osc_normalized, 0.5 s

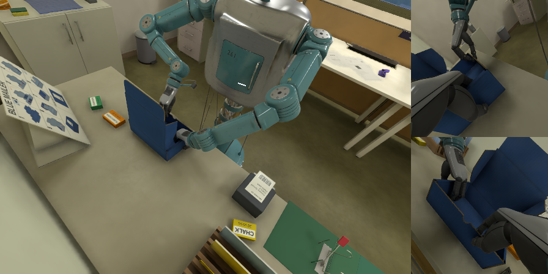R 402 -183 58, 10 1 -99, 99 10 10, 0, tips 17 42 124, 21 54 125, 2 51 124. L 479 -19 22, -1 -12 -99, 15 98 -12, 18, tips 16 -36 122, 21 -69 125, 4 -69 124. Base. Camera 902 276 728, -58 -27 -77, -56 81 15

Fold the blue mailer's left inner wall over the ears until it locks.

[0.000, 0.000, 0.000, 0.000, 0.000, 0.000, 1.00, 0.000, 0.000, 0.000, 0.000, 0.000, 0.000, 0.000, 0.000, 0.000, 0.001, -0.002, -0.037, 0.258, -0.019, 0.002, 1.00, 0.004, -0.051, -0.026, -0.001, 0.025, -0.012, 0.000, 0.021, -0.005, 0.000, 0.000, 0.000]
